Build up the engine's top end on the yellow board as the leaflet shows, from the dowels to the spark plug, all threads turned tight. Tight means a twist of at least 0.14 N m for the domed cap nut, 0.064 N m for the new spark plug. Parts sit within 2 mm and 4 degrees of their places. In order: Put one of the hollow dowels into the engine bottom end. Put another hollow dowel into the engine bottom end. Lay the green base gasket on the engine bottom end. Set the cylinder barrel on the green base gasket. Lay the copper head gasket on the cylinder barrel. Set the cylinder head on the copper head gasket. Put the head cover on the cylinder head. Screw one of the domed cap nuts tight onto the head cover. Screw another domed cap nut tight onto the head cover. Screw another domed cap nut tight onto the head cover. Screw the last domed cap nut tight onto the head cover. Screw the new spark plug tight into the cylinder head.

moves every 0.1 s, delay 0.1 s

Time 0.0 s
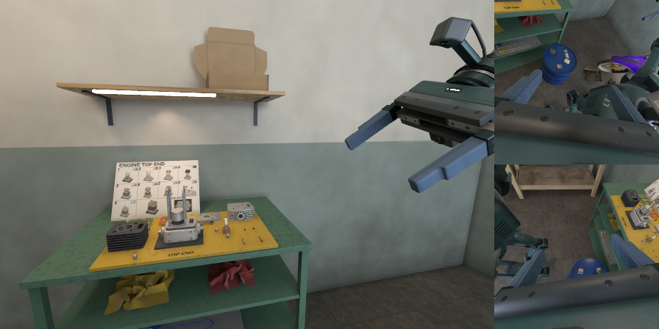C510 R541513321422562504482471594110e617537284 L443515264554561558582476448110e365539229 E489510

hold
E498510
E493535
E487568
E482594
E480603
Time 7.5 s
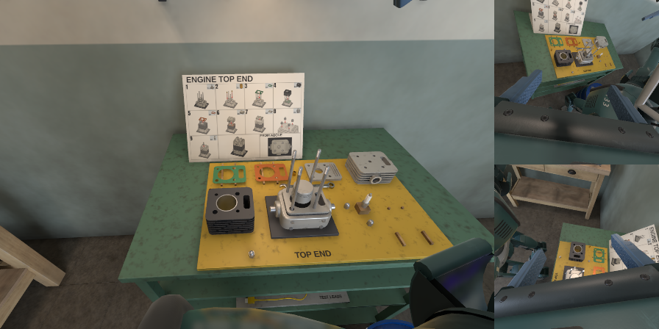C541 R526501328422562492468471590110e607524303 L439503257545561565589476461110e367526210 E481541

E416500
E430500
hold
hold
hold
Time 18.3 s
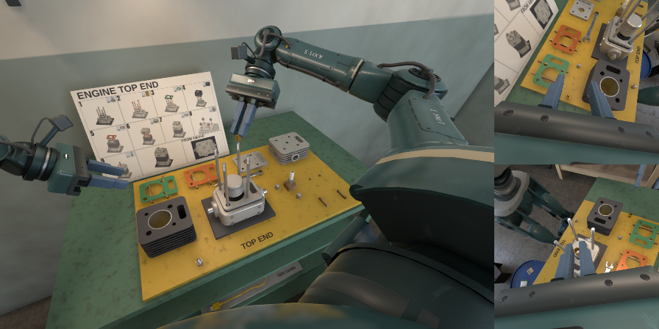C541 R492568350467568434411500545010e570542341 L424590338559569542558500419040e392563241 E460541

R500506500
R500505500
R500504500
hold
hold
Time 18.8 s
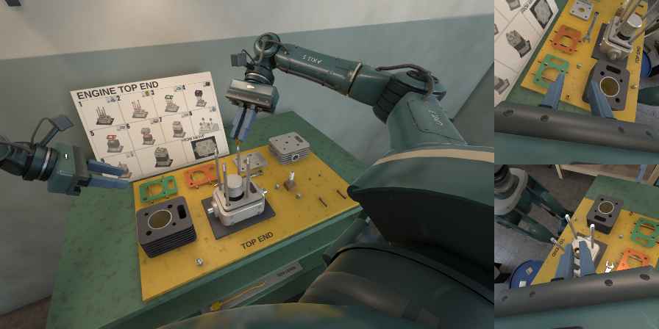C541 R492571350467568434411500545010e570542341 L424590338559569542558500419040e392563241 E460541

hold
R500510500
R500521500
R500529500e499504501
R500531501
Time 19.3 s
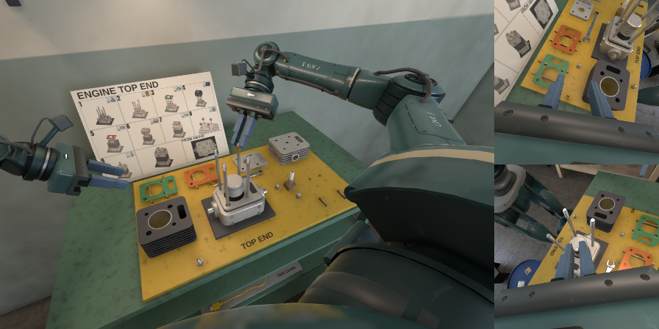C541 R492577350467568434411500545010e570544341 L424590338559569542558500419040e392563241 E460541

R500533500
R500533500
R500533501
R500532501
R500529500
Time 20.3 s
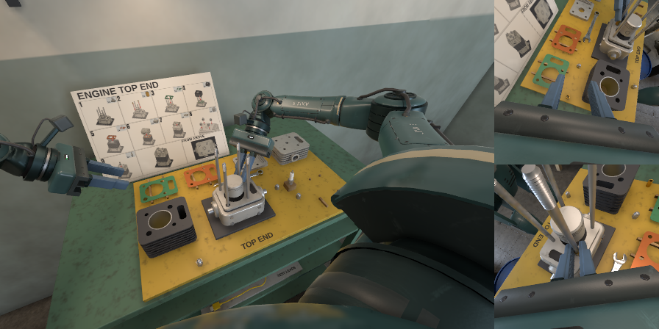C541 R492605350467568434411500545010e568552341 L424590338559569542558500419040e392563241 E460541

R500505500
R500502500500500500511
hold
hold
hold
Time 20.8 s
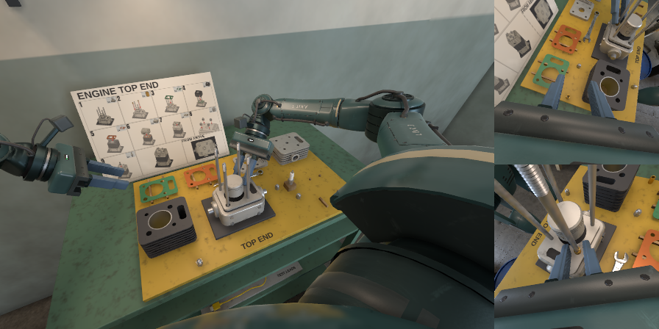C541 R492607350467568434411500545021e568552341 L424590338559569542558500419040e392563241 E460541

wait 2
R504491509 L499513501500500500494
R509482518500500500540 L499526501500500499500
R517477523502503499540 L500538501
R524478524503506498540 L500541501
R535480525505510496540 L500535500
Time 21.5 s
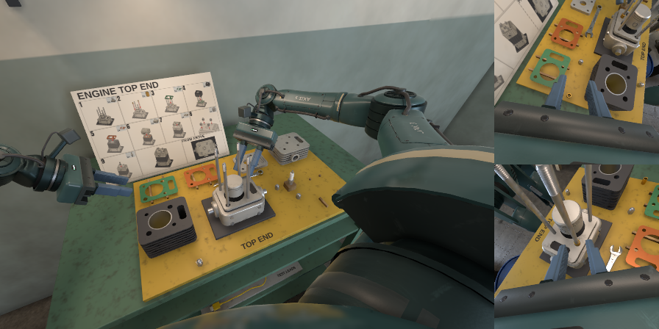C541 R497599358466569436412500548040e570549341 L424602338560568542558499418034e395569241 E460541

R542483524506513495540 L500524500
R547486522507514495540 L500512500
R549488520507514495540 L500504500
R549489520506514495539
R549489520505514494500 L500500500
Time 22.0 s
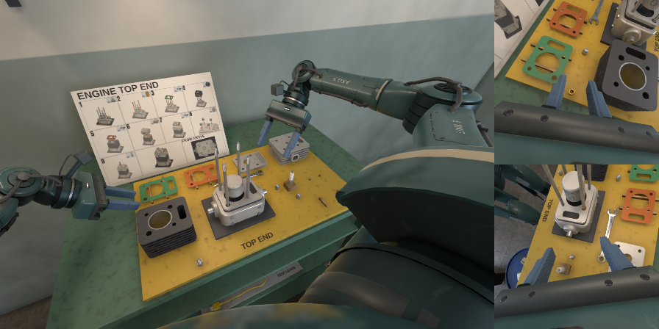C541 R517592369459578452424501565080e583545334 L424611338560568542558500418034e396572241 E460541

R550490520505514494500
R551491519505514493500
R551492519505514493500
R551492519505514493500
R552493518504514492500
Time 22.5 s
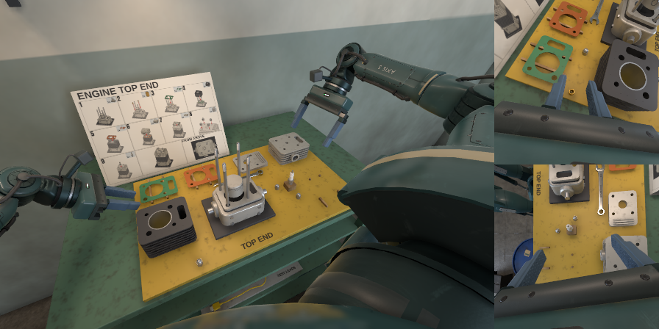C541 R544587379458586471444501583110e593542325 L424611338560568542558500419034e396572241 E460541

R553494518504514492500
R553495518504514492500
R552496518503514492500
R550499517502514492500
R547502516502513492500
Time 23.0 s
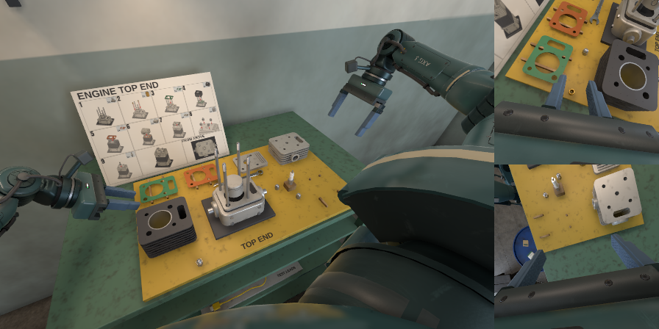C541 R572583389465593487467501594110e597540322 L424611338560568542558500419034e396572241 E460541

R536507512502510494500
R524509508501507495500
R512507504
hold
hold
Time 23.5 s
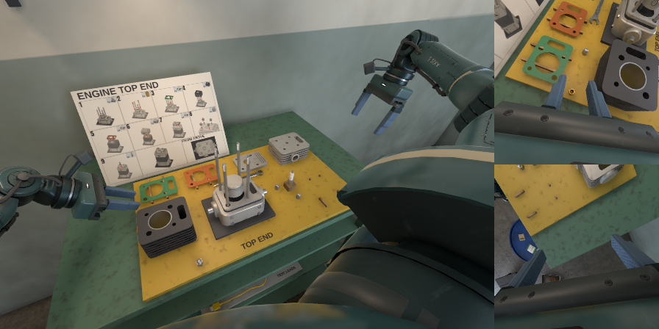C541 R588586395473596494483501599110e595541324 L424611338560568542558500419034e396572241 E460541

R499500500501500500500
hold
hold
L499510500501500499492
L499520501
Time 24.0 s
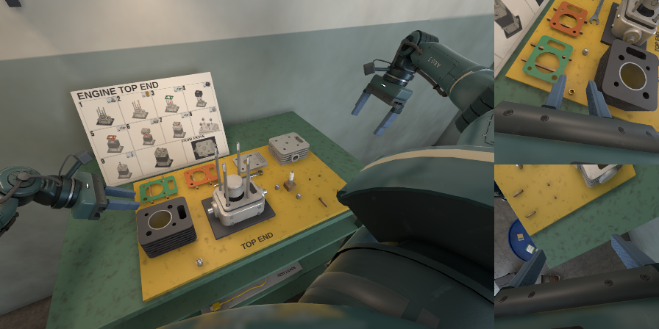C541 R588586395473596495483500599110e595541323 L424611339560568542558500418034e396573241 E460541

L499522501
L500517501
L500514500
L500512499
L500508500
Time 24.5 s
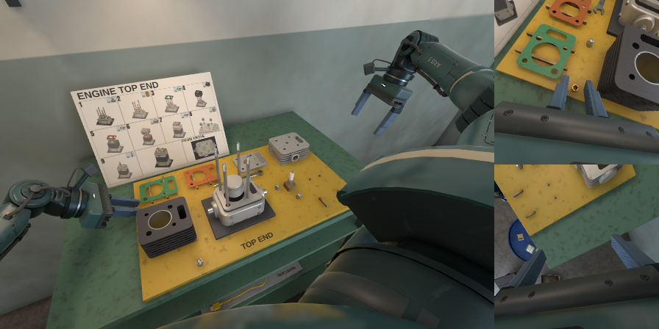C541 R588586395473596495483500599110e595541323 L423620339560567543558500419026e399576241 E460541

hold
L500500500
hold
L500500500500500500474
hold
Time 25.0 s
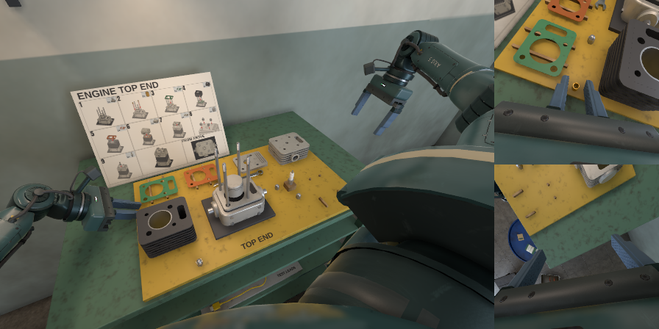C541 R588586395473596495483500599110e595541323 L423622339560567543558500419026e399577242 E460541

L500500500
hold
hold
hold
L500499500
L499493500
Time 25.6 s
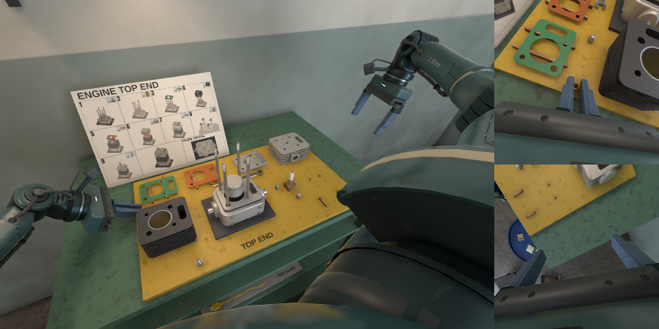C541 R588586395473596495483500599110e595541323 L423622339560567543558500419010e399577242 E460541

L496485500
L489477499
L483470498
L481461498
L485454499
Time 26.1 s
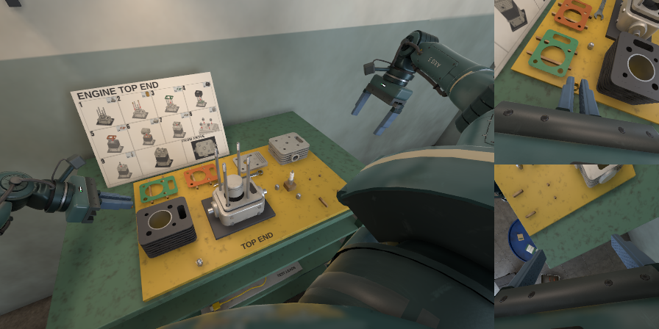C541 R588586395473596495483500599110e596541323 L418611338560567543558500419010e396573241 E460541

L490450499
L496449500
L500449500
L504449500
L507450500
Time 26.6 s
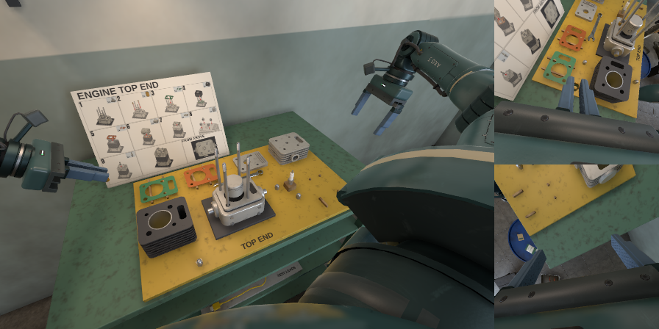C541 R588586395473596495483500599110e595541323 L415582338560567543558500419010e391558241 E460541

L510450501
L512452502
L513457502
L513468501
L512480501
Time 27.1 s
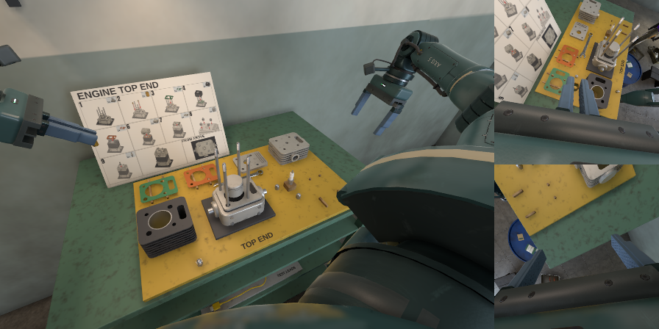C541 R588586395473596495483500599110e595541323 L421560338560567543558500418010e391548244 E460541

L508491501
hold
hold
hold
B499500497
B499500486
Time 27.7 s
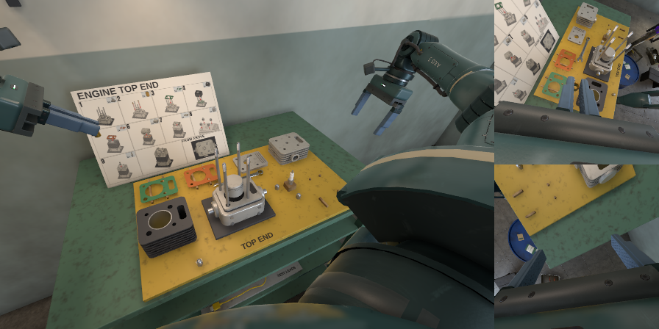C541 R588586395473596495483500599110e596541323 L424556339561567543558500418010e392546245 E460541

B499500471
B500500457
B500500445
B499500435
B499500429
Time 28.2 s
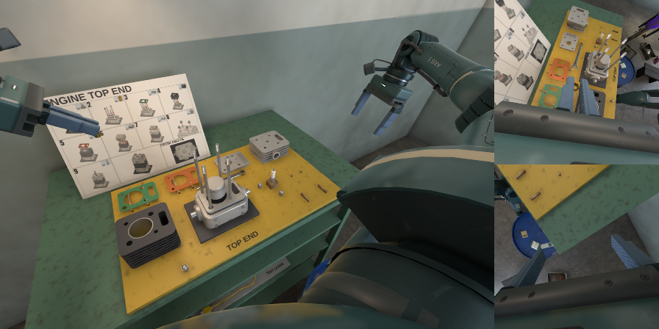C541 R588586395473596495483500599110e596541323 L424556339561567543558500418010e392546245 E460541

B499500426
B499500426
B499500430
B499500437
B499500447
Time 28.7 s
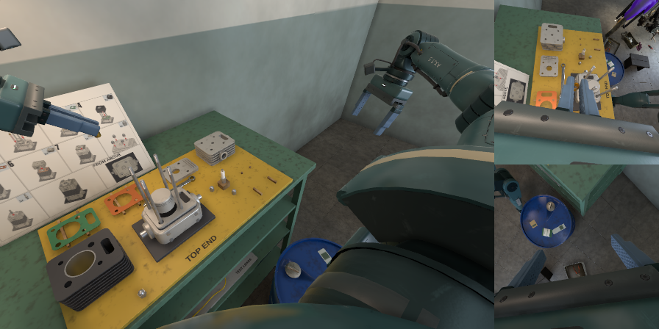C541 R588586395473596495483500599110e595541323 L424556339561567543558500418010e392546245 E460541

B499500460
B500500475
B500500489
hold
hold
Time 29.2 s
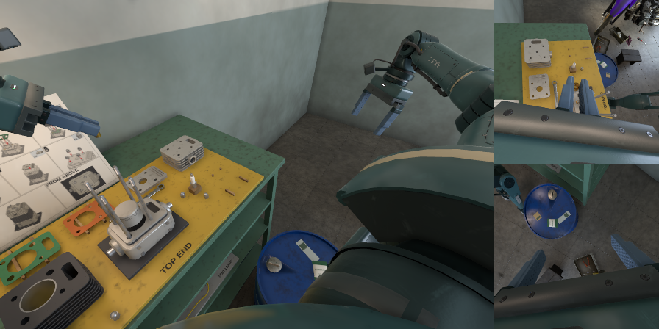C541 R588586395473596495483500599110e595541323 L424556339560567543558500418010e392546245 E460541

hold
hold
E502500
E519500
E549500
E583500
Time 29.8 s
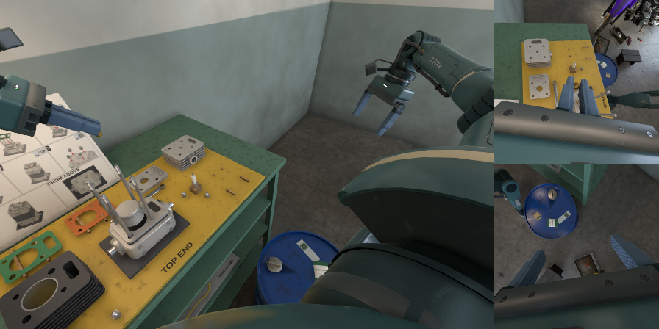C541 R591586393473596495485500599110e597541322 L425556340561567542557500418010e392546247 E461541

E607500
E614500
E602500
E571500
hold
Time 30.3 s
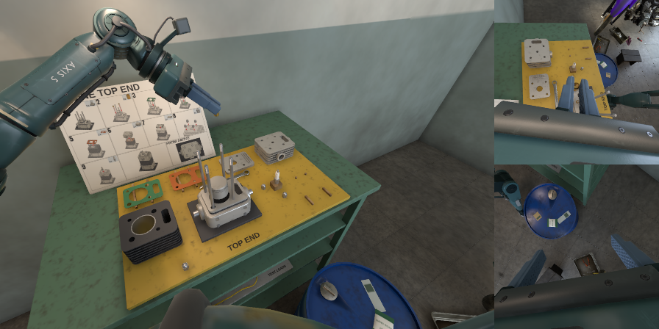C541 R658586329474596509534500594110e629541263 L487556361574567507510500401010e414546296 E490541

hold
hold
hold
hold
hold
L499495497500495500500
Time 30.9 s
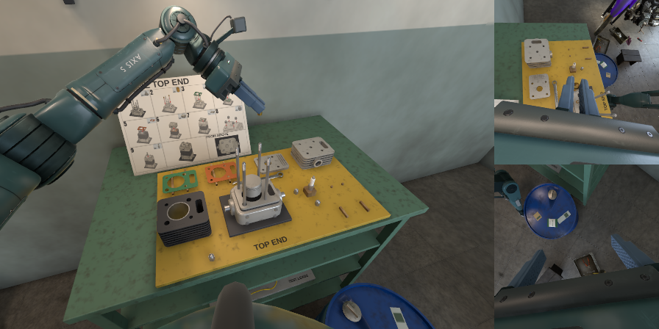C541 R670586307476596512546500589110e633541245 L505556362574567497497500400010e423546307 E497541

L498491493500489500500
L495490487500484500500
L494493483500482500500
L494497480500481499500
L494502479500481499500
